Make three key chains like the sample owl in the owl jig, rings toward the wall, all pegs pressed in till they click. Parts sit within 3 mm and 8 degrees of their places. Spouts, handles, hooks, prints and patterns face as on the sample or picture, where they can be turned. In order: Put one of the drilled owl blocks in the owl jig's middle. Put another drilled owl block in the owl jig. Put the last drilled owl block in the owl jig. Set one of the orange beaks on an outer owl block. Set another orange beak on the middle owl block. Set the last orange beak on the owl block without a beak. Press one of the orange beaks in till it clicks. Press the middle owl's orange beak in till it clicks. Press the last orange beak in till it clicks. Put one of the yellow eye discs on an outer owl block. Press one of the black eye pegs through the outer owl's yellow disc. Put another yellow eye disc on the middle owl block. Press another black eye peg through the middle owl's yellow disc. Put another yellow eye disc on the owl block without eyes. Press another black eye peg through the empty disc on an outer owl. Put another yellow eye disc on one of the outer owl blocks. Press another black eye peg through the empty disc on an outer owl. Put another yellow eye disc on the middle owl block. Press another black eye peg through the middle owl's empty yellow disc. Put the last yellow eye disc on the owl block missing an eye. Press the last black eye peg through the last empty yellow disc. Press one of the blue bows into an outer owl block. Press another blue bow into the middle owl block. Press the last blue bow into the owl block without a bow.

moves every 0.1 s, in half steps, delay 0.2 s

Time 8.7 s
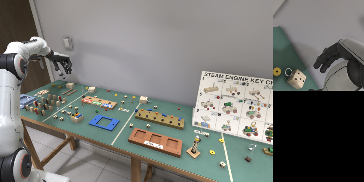C527 R363602521528596507504491600057t521527677i534606678m509606678r486557594l469556584e380544384

R504518526495502494500
R503544525496502491500
R502558516495500489500
R501560509495500489500
R502552506496502491500
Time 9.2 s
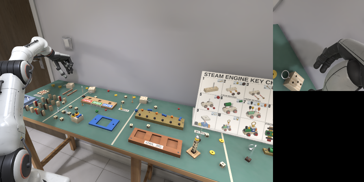C527 R364606527534594503504495600057t521527677i534606678m509606678r486557594l469556584e377556393

R501536502498500494500
R500526500499500496500
R502512499
hold
R500496497
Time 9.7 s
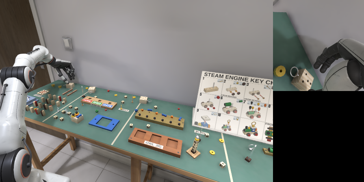C527 R364618528540592500505498600057t521527677i534606678m509606678r486557594l469556584e375561396

hold
hold
hold
R503506498
R503514498
R503522498
